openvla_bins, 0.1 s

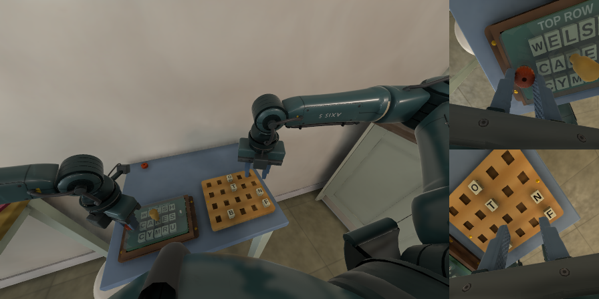R 94 72 454, 2 70 71, 99 9 -12, 40. L -268 206 418, 0 76 65, 97 16 -19, 25. Base. Camera 494, 0 -76 -65

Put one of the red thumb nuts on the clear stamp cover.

128 128 128 128 128 128 93 128 128 128 128 154 151 0 128 128 128
